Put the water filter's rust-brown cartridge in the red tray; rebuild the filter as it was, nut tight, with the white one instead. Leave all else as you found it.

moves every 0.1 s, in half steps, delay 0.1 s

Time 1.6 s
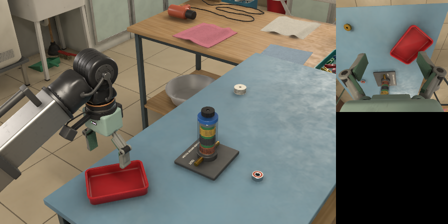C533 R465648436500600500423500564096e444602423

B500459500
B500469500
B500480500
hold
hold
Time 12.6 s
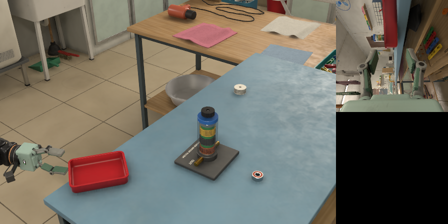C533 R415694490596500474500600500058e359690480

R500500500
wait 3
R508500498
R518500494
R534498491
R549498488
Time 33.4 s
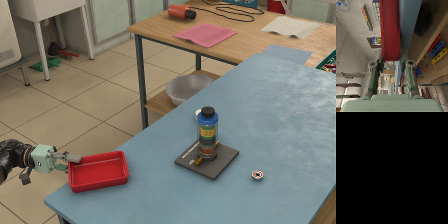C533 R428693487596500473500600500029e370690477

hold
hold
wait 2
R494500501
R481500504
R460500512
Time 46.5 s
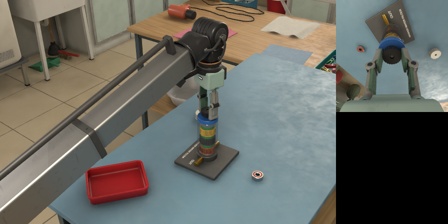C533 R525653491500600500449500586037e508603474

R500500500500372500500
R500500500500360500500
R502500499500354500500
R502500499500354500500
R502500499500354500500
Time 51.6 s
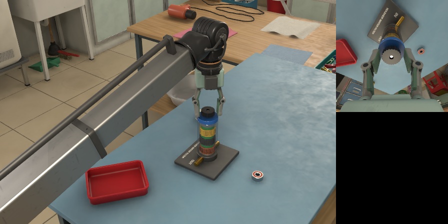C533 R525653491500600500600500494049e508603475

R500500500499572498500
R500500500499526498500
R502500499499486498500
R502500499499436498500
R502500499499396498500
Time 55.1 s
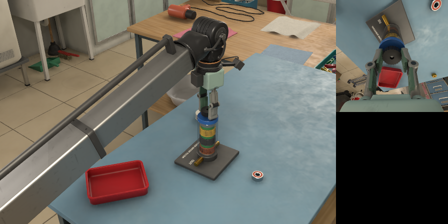C533 R525653491500600500549500413037e508603474

hold
hold
R502500499500506500512
R502500499500518500500
R502500499500558500500
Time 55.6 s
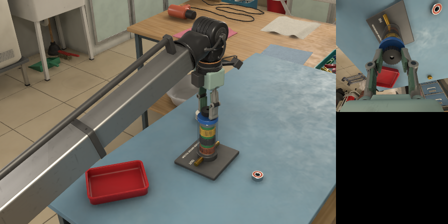C533 R525653491500600500552500415038e508603475

R500500500500598500500
R498500501500630500500
R498500501500646500500
R498500501500652500500
R500500500500654500500
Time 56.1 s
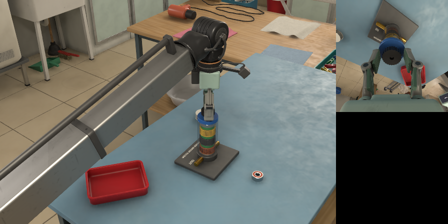C533 R525653491500600500486500401049e508603474

R500500500500654500500
R500500500500654500500
R500500500500654500500
R500500500500656500500
R500500500500656500500
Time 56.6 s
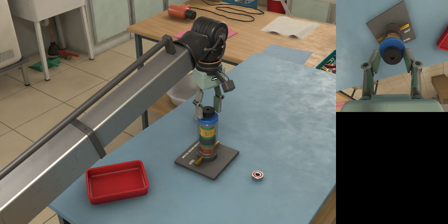C533 R525653491500600500408500461049e508603474

R500500500500656500500
R500500500501654502500
R500500500501654502500
R500500500501654502500
R500500500500654500500
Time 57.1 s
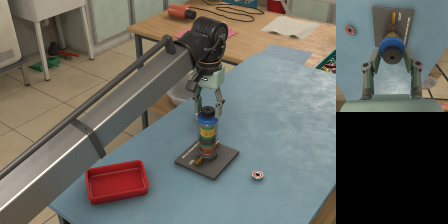C533 R525653491500600500419500559049e508603474

R500500500500654500500
R500500500500654500500
R500500500500656500500
R500500500500656500500
R500500500500656500500
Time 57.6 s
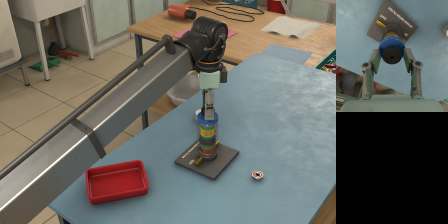C533 R525653491500600500509500600049e508603474

R500500500500654500500
R500500500500654500500
R500500500500654500500
R500500500500654500500
R500500500500654500500
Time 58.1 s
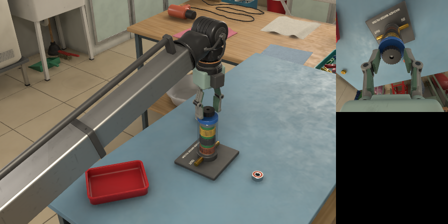C533 R525653491500600500590500544049e508603475

R500500500500656500500
R500500500500648500479
R500500500500616500500
R500500500500572500500
R500500500500524500500
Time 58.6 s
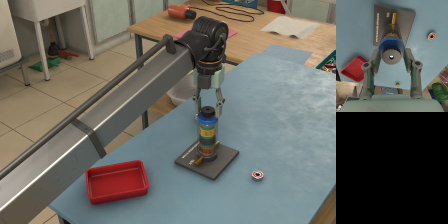C533 R525653491500600500589500454041e508603475

R502500499500484500500
R502500499502436499500
R502500499502396499500
R502500499500368500500
R502500499500354500500
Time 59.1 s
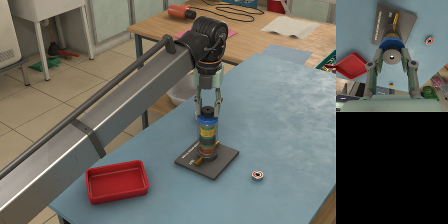C533 R525653491500600500598500479037e508603475

R502500499500348500500
R502500499500346500500
R502500499500346500500
R503500501500346500500
R503500501500346500500
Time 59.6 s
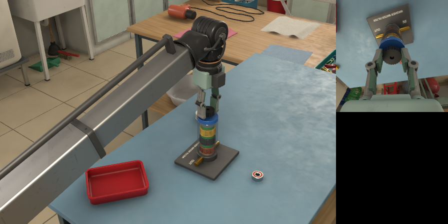C533 R525653491500600500570500571037e508603475

R503500501500346500500
R503500501500346500500
R503500501500346500500
R503500501500346500500
R503500501500346500500
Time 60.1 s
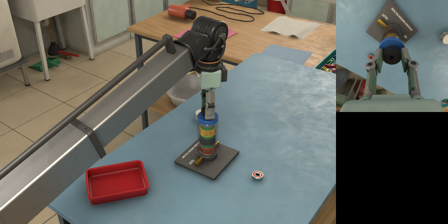C533 R525653491500600500476500597037e508603475

R503500501500346500500
R503500501500346500500
R503500501500344500500
R503500501500344500500
R503500501500344500500
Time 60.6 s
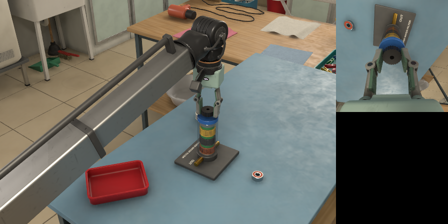C533 R525653491500600500405500530037e508603475

R503500501500346500500
R503500501500346500500
R503500501500346500500
R503500501500346500500
R503500501500346500500
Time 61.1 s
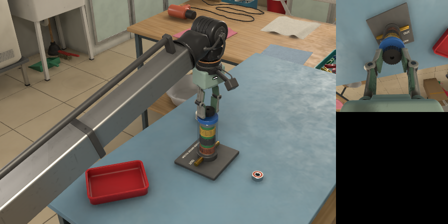C533 R525653491500600500425500434037e508603475

R503500501500346500500
R503500501500346500500
R503500501500346500500
R503500501500352500500
R503500501500390500500
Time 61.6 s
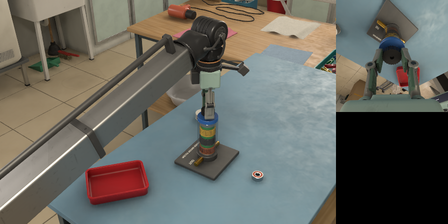C533 R525653491500600500517500402037e508603475

hold
R502502499500472500500
hold
hold
hold
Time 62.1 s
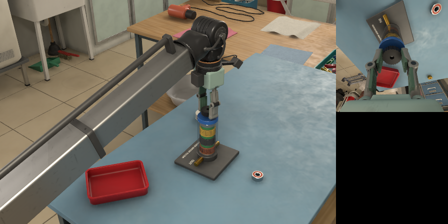C533 R525653491500600500553500415037e508603474

R502502499500506500512
R502502499500520500500
R502502499500558500500
R498500501500598500500
R498498501500630500500
R499500503500646500500
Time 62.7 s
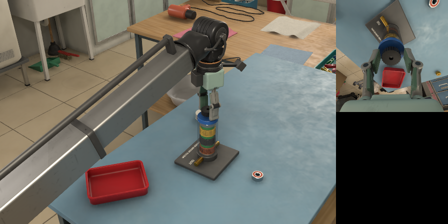C533 R525653491500600500532500405049e508603474

R500500500500652500500
R500500500500654500500
R500500500500654500500
R500500500500654500500
R500500500500654500500
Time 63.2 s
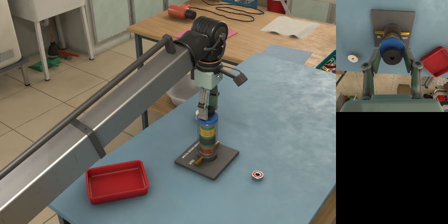C533 R525653491500600500439500421049e508603475

R500500500500654500500
R500500500500654500500
R500500500500654500500
R500500500500656500500
R500500500500656500500
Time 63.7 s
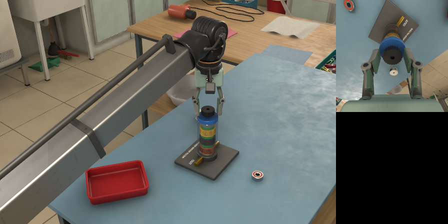C533 R525653491500600500401500511049e508603475

R500500500500656500500
R500500500500654500500
R500500500500654500500
R500500500502654499500
R500500500502654499500
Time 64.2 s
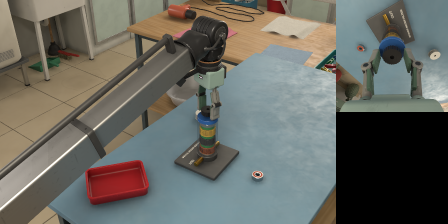C533 R525653491500600499459500591049e508603475

R500500500502654499500
R500500500500654500500
R500500500500656500500
R500500500500656500500
R500500500500656500500
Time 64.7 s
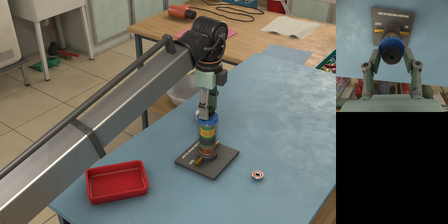C533 R525653491500600500556500583049e508603475

R500500500500654500500
R500500500500654500500
R500500500500654500500
R500500500500648500479
R500500500500616500500
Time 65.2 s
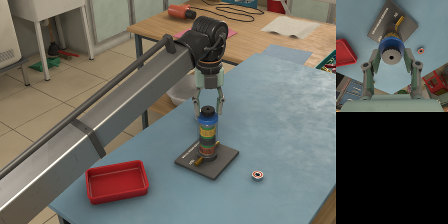C533 R525653491500600500600500494049e508603475

R500500500500574500500
R500500500500524500500
R502500499500484500500
R502500499500436500500
R502500499502396499500
